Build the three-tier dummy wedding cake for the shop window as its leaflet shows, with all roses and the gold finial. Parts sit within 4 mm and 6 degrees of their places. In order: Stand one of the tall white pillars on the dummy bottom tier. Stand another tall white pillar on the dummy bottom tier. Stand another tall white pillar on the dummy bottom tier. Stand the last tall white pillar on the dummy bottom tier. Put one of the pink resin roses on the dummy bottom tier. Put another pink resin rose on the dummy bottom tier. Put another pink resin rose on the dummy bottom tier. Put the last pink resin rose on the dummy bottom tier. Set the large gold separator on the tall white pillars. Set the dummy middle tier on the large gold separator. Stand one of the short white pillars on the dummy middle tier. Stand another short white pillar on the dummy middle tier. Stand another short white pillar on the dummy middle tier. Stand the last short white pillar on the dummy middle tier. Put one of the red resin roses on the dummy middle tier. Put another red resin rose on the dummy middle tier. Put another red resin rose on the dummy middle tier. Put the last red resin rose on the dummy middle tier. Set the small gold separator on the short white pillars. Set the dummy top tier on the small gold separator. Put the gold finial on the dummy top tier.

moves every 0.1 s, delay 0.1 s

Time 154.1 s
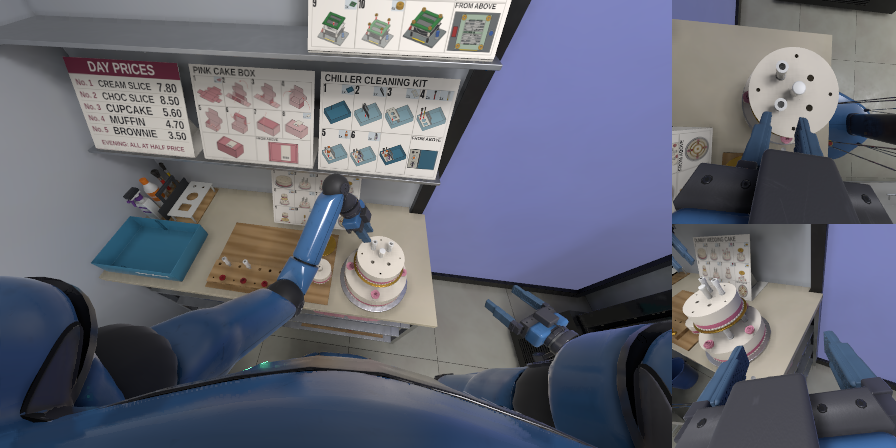C555 R621664300464540584592500540094e564654240 L529663349547587488475500403031e468641289

L448515501499486502500
L447516501499486502500
L448516500500486502500
L448516500500486503500
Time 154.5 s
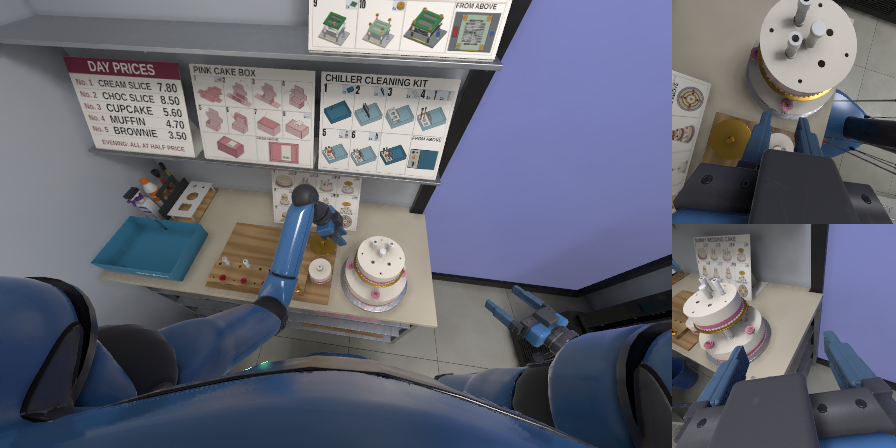C555 R621664300464541584592499540094e565654240 L505669350547588498499498400031e458647280

L448516501499486503500
L447516501499486503500
L447516501499486502500
L447516501499486502500
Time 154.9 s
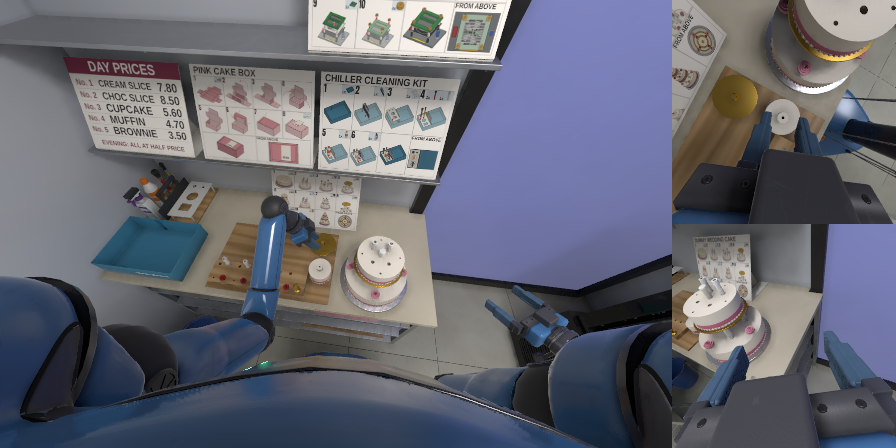C555 R621664300464540584592500540094e564654240 L481676350543590507521497402031e450651271

L447516501500486503500
L447516500500486503500
L447515500499486503500
L447516501499486503500
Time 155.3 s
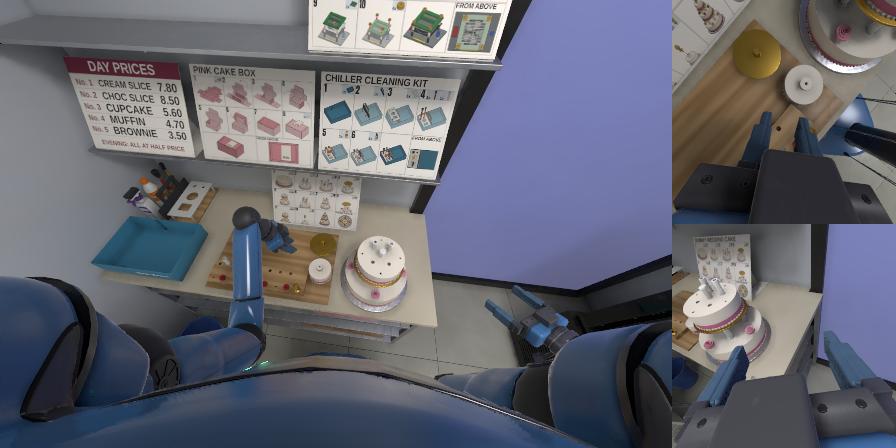C555 R621664300464541584592499540094e565654240 L458683350539591515541497409031e446652266

L447516501499485503500
L447516501500485503500
L446516501500486503500
L448515501499486503500
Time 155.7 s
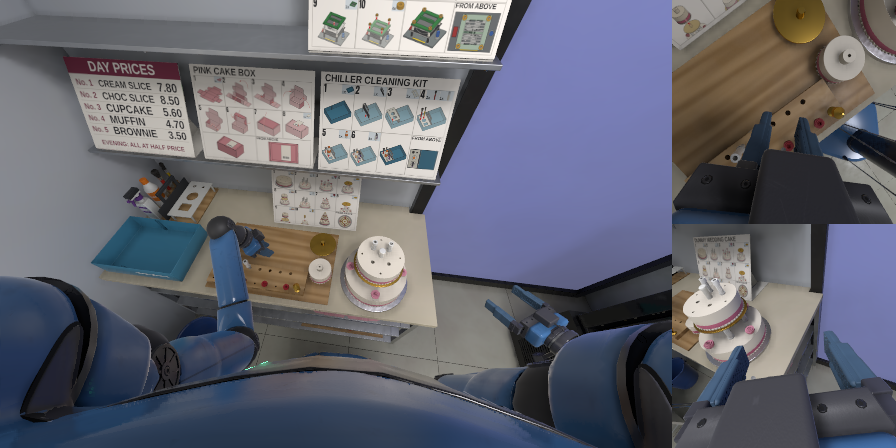C555 R621664300464541584592499540094e564654240 L435690350531593521560498420031e442652264

L453514501499485503500
L460515500499485503500
L468522500500490502500
L475529501
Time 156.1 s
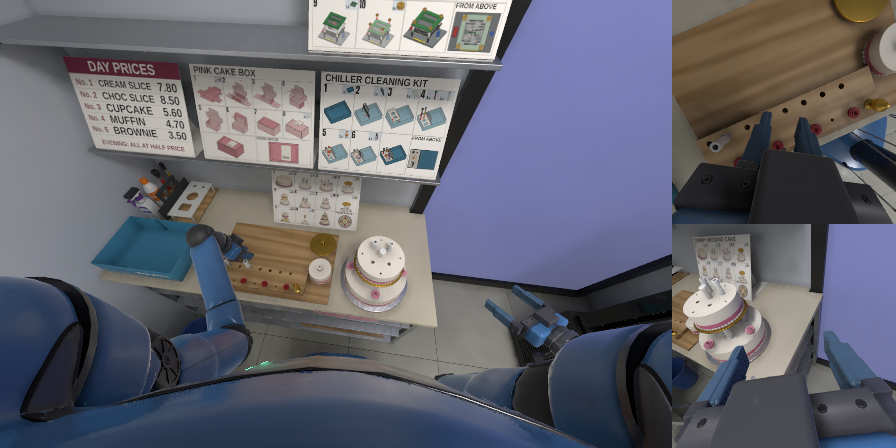C555 R621664300464541584592499540094e565654240 L414697350523594526576499435031e438652265

L486526501
L495518500
L499509500
hold
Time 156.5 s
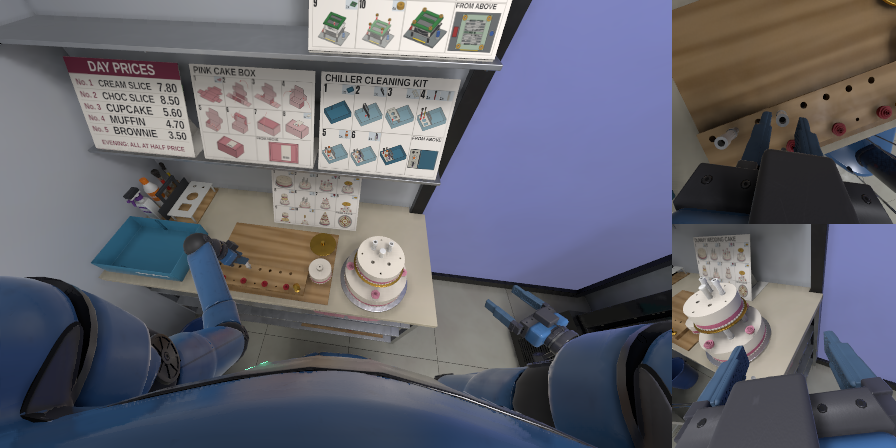C555 R621664300464541584592499540094e565654240 L407707350522594527578500438031e436651266

hold
hold
L500504500
L500509500
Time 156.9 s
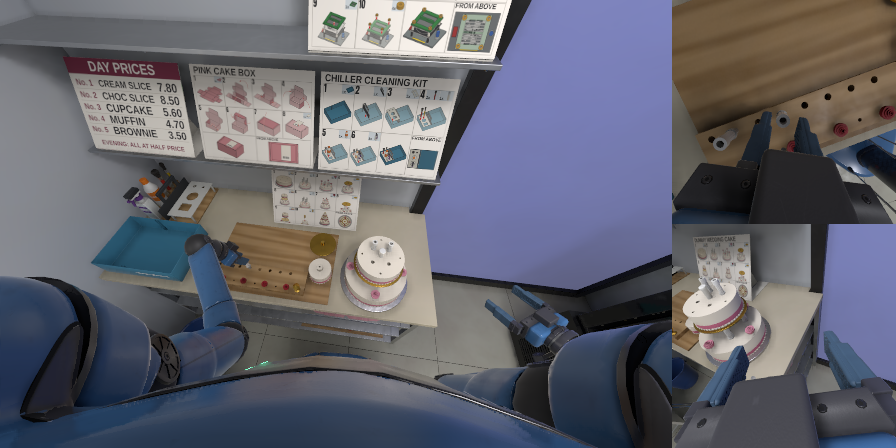C555 R621664300464541584592499540094e564654240 L407708350521594527578500438031e436651266

L501515500
L501519500
L500517500
L500511500
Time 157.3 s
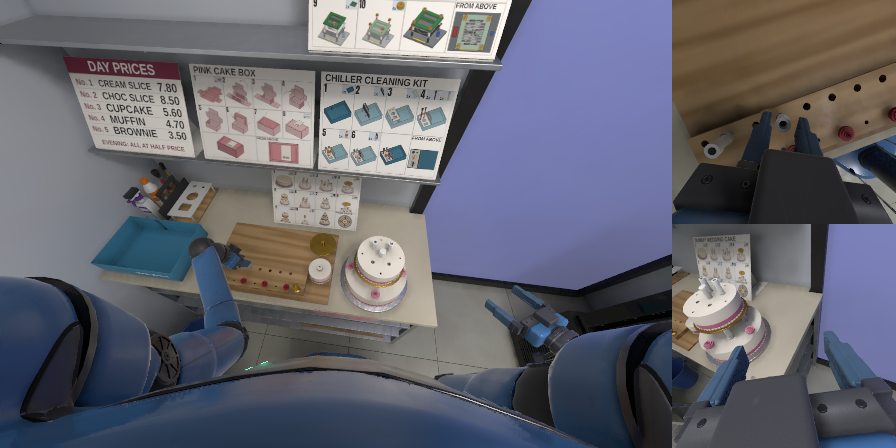C555 R621664300464541584592499540094e564654240 L407714350521594527578500438031e436651267

L500505500
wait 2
L500499500500500500469
L500500500
hold
